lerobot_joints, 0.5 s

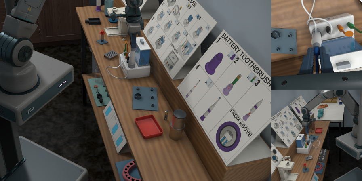R joints -86 32 -39 102 24 50 0, 347 430 985, 6 4 -100, -60 80 0, 12. Torso joints 528. Base. Camera 942 -789 1811, -32 71 -63, 88 47 8
{"j1.pos": -86.0, "j2.pos": 32.2, "j3.pos": -39.0, "j4.pos": 102.1, "j5.pos": 24.4, "j6.pos": 50.3, "j7.pos": 0.0, "grip.pos": 11, "t1.pos": 527.8, "forward.pos": 0.0, "left.pos": 0.0, "turn_left.pos": 0.0}

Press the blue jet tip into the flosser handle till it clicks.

{"j1.pos": -80.1, "j2.pos": 30.1, "j3.pos": -31.5, "j4.pos": 102.1, "j5.pos": 20.8, "j6.pos": 49.4, "j7.pos": -21.4, "grip.pos": 0, "t1.pos": 527.8, "forward.pos": 0.0, "left.pos": 0.0, "turn_left.pos": 0.0}
